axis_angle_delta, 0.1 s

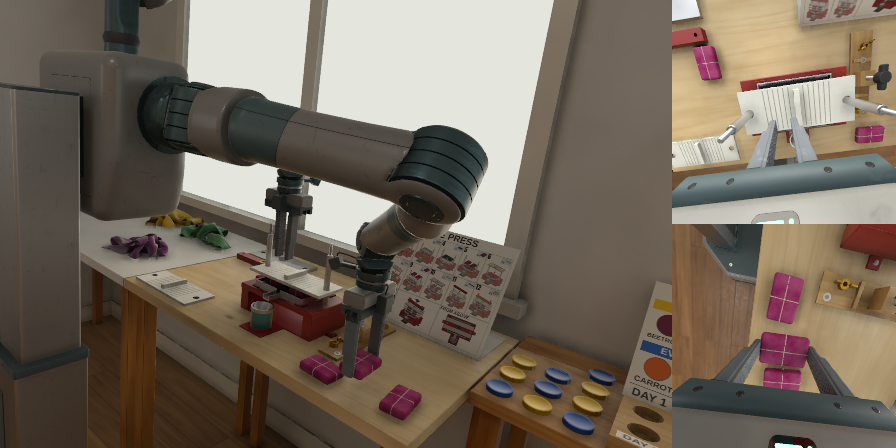R 326 -468 61, 0 0 -100, 100 5 0, 84. L 446 -110 176, 1 0 -100, 0 -100 0, 25. Base. Camera -418 -927 542, 78 59 -22, 62 -77 11

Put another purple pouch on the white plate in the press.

right position: 4.0 4.0 4.0; rotation: 0.10 0.29 -0.95 0.4; gripper: 8.1
left position: -2.8 6.4 -0.6; rotation: 0.50 0.86 0.06 0.4; gripper: 3.2
base: 0.0 0.0 0.0
